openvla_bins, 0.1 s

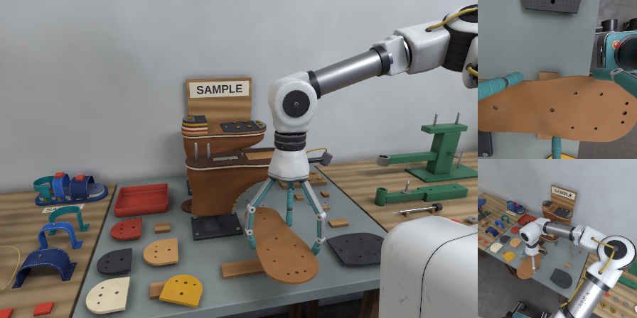R 101 168 648, 2 94 33, -24 32 -91, 119, tips 0 -61 200, 58 29 200, -63 34 199. Base. Camera 485, 0 -93 -38

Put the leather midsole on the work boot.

127 117 124 129 104 120 152 128 128 128 128 128 128 128 128 128 128 128 128
